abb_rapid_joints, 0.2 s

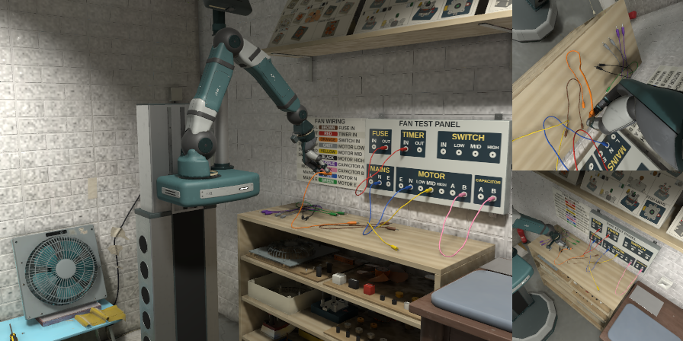R joints -80 13 124 15 -100, 181 468 221, 67 35 -66, -75 30 -60, 1, tips 16 36 124, 16 59 126, 6 45 63. Torso joints 660. Base. Camera 1320 -799 457, -77 63 -14, 64 77 -1
MoveAbsJ [-79.7,12.7,124.2,15.1,-100.0], vmax, fine, tool0;
g_MoveTo 1.0;
Set_thumb [15.6,36.0,124.3];
Set_index [16.1,58.7,125.8];
Set_middle [6.2,45.3,63.0];
Set_torso [660.2];
Set_base [0.0,0.0,0.0];

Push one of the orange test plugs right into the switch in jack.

MoveAbsJ [-79.4,12.9,124.1,15.1,-100.2], vmax, fine, tool0;
g_MoveTo 0.0;
Set_thumb [16.5,42.1,122.7];
Set_index [16.9,52.4,124.0];
Set_middle [6.1,45.3,63.4];
Set_base [7.0,0.0,0.0];
